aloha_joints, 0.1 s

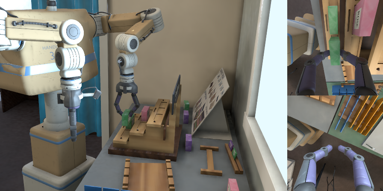R joints 106 40 -103 111 -84 7 -153, 373 -289 235, 3 -4 -100, 69 -72 5, 14, tips 0 -16 146, 0 15 147. L joints 100 9 -113 114 -67 1 33, 299 119 157, -1 1 -100, 94 34 -1, 20, tips 0 18 145, 0 -18 146. Torso joints 591. Base. Camera 982 -922 638, -48 83 -30, 86 50 2
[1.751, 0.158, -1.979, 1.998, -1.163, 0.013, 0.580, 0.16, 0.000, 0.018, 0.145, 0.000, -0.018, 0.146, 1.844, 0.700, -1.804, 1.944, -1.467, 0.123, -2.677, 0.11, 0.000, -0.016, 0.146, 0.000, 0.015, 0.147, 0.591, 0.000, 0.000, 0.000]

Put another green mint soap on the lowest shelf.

[1.669, 0.129, -2.021, 1.936, -1.131, -0.065, 0.546, 0.04, 0.000, -0.001, 0.137, 0.000, 0.009, 0.133, 1.844, 0.700, -1.803, 1.945, -1.467, 0.124, -2.677, 0.11, 0.000, -0.015, 0.147, 0.000, 0.015, 0.147, 0.591, 0.000, 0.000, 0.000]
